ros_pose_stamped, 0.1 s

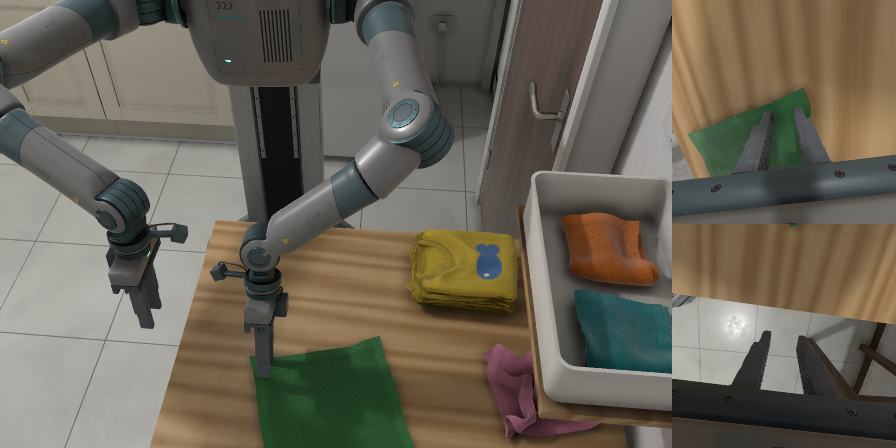R 652 -171 137, 10 0 -99, 99 -7 10, 37. L 691 37 23, 35 -2 -94, -94 7 -35, 30. Base. Camera 1388 198 1184, -68 -2 -74, -2 100 -1
right_pose: {position: {x: 0.6524, y: -0.1712, z: 0.1366}, orientation: {x: 0.730, y: 0.682, z: 0.036, w: 0.036}}
right_gripper: {position: 0.0368}
left_pose: {position: {x: 0.6906, y: 0.0366, z: 0.0232}, orientation: {x: -0.671, y: 0.720, z: -0.128, w: 0.121}}
left_gripper: {position: 0.0295}
base: {forward: 0.0000, left: 0.0000, turn_left: 0.000}

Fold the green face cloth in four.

right_pose: {position: {x: 0.6526, y: -0.1712, z: 0.1366}, orientation: {x: 0.730, y: 0.682, z: 0.036, w: 0.036}}
left_pose: {position: {x: 0.6533, y: 0.0033, z: 0.0203}, orientation: {x: -0.672, y: 0.720, z: -0.127, w: 0.119}}
left_gripper: {position: 0.0299}
